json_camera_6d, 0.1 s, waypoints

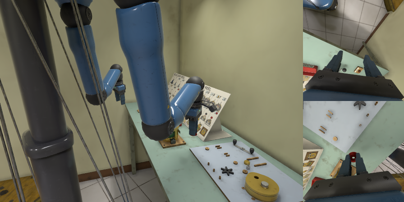R 196 143 846, 3 96 29, -50 27 -83, 18. L -217 0 1254, 5 90 43, -60 -32 74, 64. Base. Camera 527, -3 -96 -30
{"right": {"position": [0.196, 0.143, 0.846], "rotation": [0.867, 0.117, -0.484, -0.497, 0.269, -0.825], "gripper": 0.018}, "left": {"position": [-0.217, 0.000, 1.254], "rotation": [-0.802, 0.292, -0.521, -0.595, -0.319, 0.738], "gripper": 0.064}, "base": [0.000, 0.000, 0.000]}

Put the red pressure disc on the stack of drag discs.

{"right": {"position": [0.177, 0.114, 0.886], "rotation": [0.870, 0.122, -0.478, -0.492, 0.273, -0.827], "gripper": 0.012}, "left": {"position": [-0.216, 0.000, 1.254], "rotation": [-0.802, 0.290, -0.522, -0.595, -0.318, 0.738], "gripper": 0.064}, "base": [0.000, 0.000, 0.000]}
